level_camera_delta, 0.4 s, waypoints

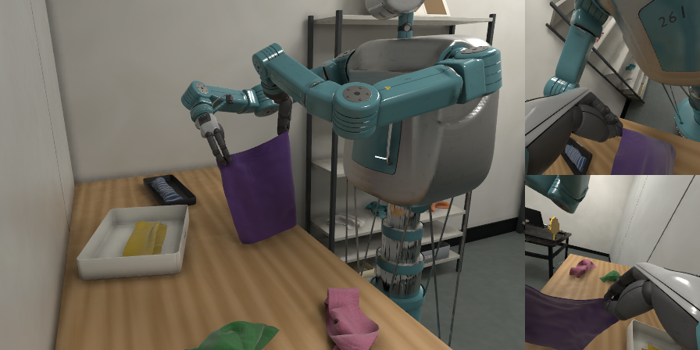R -101 267 1060, 42 90 -13, -2 -14 -99, 0, tips 16 41 123, 21 56 125, 4 55 125. L 57 208 1138, 0 100 2, -24 2 -97, 0, tips 13 -43 124, 21 -48 125, 3 -44 124. Base. Camera 532, -1 29 96, 100 2 0

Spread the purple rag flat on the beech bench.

R487478511497498515500t502522490i499484493m500493497 L501512510498516500500t505475488i498519491m502505496 B500500500
